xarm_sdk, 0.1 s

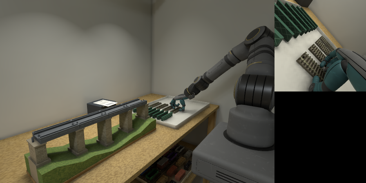R 448 -242 848, 12 0 -99, 99 0 12, 16, tips 14 18 91, 14 57 92, 5 37 63. Base. Camera 6 622 1181, 64 -74 -23, -76 -65 -1
arm.set_servo_cartesian([447.8, -242.0, 847.6, 173.1, -0.2, 90.3])
arm.set_gripper_position(169)
arm.move_thumb(13.7, 18.3, 90.6)
arm.move_index(14.1, 57.2, 91.9)
arm.move_middle(5.5, 36.7, 62.7)
base.move(0.0, 0.0, 0.0)

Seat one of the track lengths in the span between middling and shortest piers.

arm.set_servo_cartesian([447.5, -241.9, 847.1, 173.2, -0.2, 90.3])
arm.set_gripper_position(131)
arm.move_thumb(13.9, 20.6, 89.7)
arm.move_index(15.1, 54.5, 90.1)
arm.move_middle(5.5, 36.7, 59.7)
base.move(-0.2, 0.1, 0.0)
